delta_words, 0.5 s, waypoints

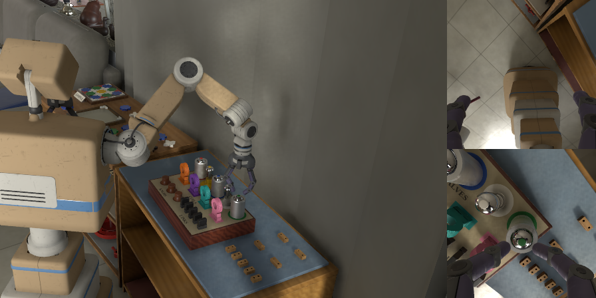R 109 902 1451, 0 100 0, 96 0 -28, 27, tips 0 -22 146, 0 21 146. L -561 824 1691, 0 100 0, 100 0 -5, 126, tips 0 75 146, 0 -74 147. Base. Camera 1079, 3 46 89, 100 -6 0

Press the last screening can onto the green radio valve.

R left 37 up 42 near 66 open 43t500479500i500522500 L right 0 tipaway 0 B500500500
